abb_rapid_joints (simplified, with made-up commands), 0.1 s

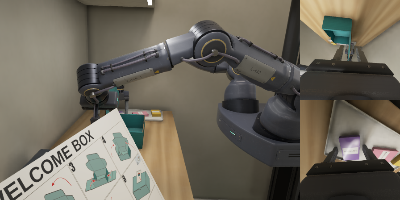R joints 21 72 0 34 -15 72 -131, 633 -393 822, -5 11 -99, -91 -41 0, 79. L joints 2 67 1 43 29 77 -104, 654 56 972, -6 -76 -64, 100 -8 -1, 40. Torso joints 551. Base. Camera 559 813 1222, -8 -96 -26, -100 7 4
T_ROB_R: MoveAbsJ [20.8,71.6,0.1,34.3,-14.8,72.1,-130.5], v10, fine, tool0;
T_ROB_R: g_MoveTo 78.6;
T_ROB_L: MoveAbsJ [2.2,67.3,1.3,42.7,29.4,76.8,-104.0], v10, fine, tool0;
T_ROB_L: g_MoveTo 40.4;
Set_torso [550.6];
Set_base [0.0,0.0,0.0];

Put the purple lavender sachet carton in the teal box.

T_ROB_R: MoveAbsJ [20.8,71.4,0.1,34.7,-14.8,71.8,-130.5], v20, fine, tool0;
Set_base [0.1,-0.2,0.0];
